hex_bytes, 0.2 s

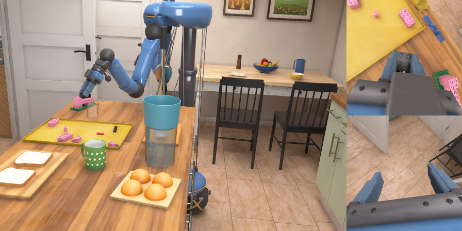R -253 499 2871, -36 67 64, 62 -34 71, 94. L -424 460 1675, -46 80 -38, -64 0 77, 30. Base. Camera 599, 1 32 95, 100 -5 0

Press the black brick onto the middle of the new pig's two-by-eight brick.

80080080080080080000072FA337B28C68066FEFFF800800800
